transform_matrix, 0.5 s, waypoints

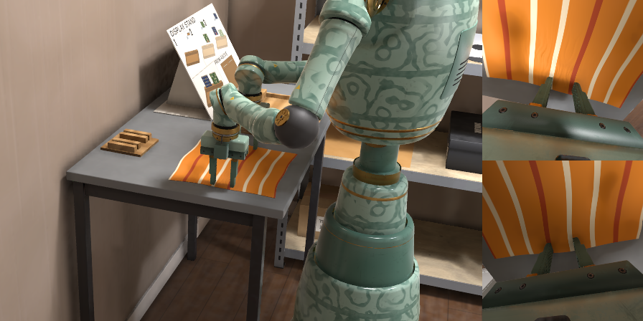R 365 37 13, 0 0 -100, 97 25 0, 40. L 312 279 13, 0 1 -100, -97 -24 0, 39. Base. Camera -411 1700 800, 39 -82 -42, -89 -45 5
right matrix: -0.253 0.968 -0.002 0.365 0.968 0.253 0.004 0.037 0.005 -0.001 -1.000 0.013; gripper: 0.040
left matrix: 0.240 -0.971 0.002 0.312 -0.971 -0.240 0.007 0.279 -0.006 -0.004 -1.000 0.013; gripper: 0.039
base: 0.000 0.000 0.000

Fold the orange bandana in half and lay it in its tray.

right matrix: -0.252 0.968 -0.013 0.365 0.968 0.252 -0.001 0.037 0.002 -0.012 -1.000 0.009; gripper: 0.012
left matrix: 0.239 -0.971 0.006 0.311 -0.971 -0.239 0.013 0.280 -0.011 -0.009 -1.000 0.009; gripper: 0.029
